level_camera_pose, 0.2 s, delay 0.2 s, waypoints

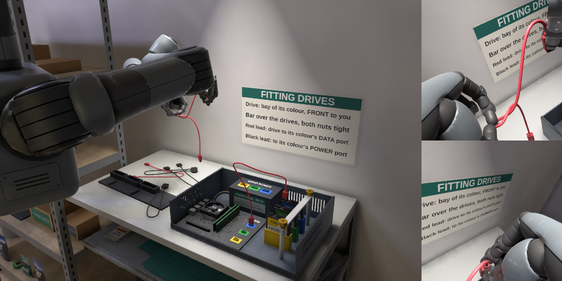R -21 259 1140, 8 93 37, 99 -3 -13, 0, tips 15 40 123, 24 55 126, 6 47 121, -14 43 56. L -129 334 1204, 27 95 -18, -70 7 -71, 0, tips 17 -38 107, 24 -51 109, 6 -45 65, -13 -42 58. Base. Camera 636, -1 34 94, 100 3 0
R495565535508593537599497487000t500500500i500500500m500500500r500500500 L468583551527595482430507429000t500500500i500500500m500500500r500500500 B500500500

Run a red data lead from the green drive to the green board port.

R495565535508593537599497487001t511539477i497468484m500488492 L468584551527595482430507429000t501496498i500503499m500501501r500501501
